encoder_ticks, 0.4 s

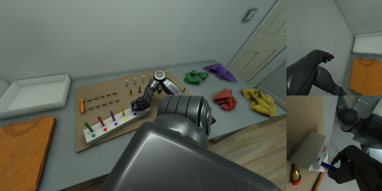R joints -26 36 42 111 120 -104 -156, 245 -340 891, 67 63 -40, -69 72 -2, 6, tips 17 32 124, 18 61 126, 6 45 63, -10 43 56, -22 42 51. L joints 122 17 -52 58 63 -115 33, 522 152 1373, 0 0 -100, -100 0 0, 96, tips 15 12 123, 21 -106 124, 4 -106 125, -13 -107 122, -28 -104 102. Torso joints 281. Base. Head -61 48. Camera 53 -70 1369, 29 -58 -76, -87 -49 4
1751,2460,2526,3308,3409,860,267,6,17,32,124,18,61,126,6,45,63,-10,43,56,-22,42,51,3436,2241,1455,2711,2764,738,2420,96,15,12,123,21,-106,124,4,-106,125,-13,-107,122,-28,-104,102,281,0,0,2048,1360,2591

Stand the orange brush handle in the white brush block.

1660,2506,2629,3319,3498,853,316,13,15,27,124,16,66,126,6,43,72,-10,39,63,-21,38,57,3434,2242,1455,2714,2764,739,2422,96,15,12,123,21,-106,124,4,-106,125,-13,-107,122,-28,-104,102,283,0,0,2048,1362,2590
